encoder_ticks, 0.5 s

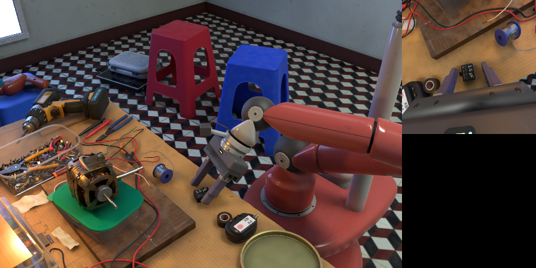R joints 89 -64 46 143 70 65 128, 392 -13 21, 60 -19 -78, -30 -95 0, 56. Torso joints 130. Camera 846 532 673, -53 -63 -57, -76 65 -2
3056,1324,2572,3679,2846,2783,3504,56,130

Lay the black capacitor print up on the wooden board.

3056,1324,2578,3681,2851,2779,3501,16,130
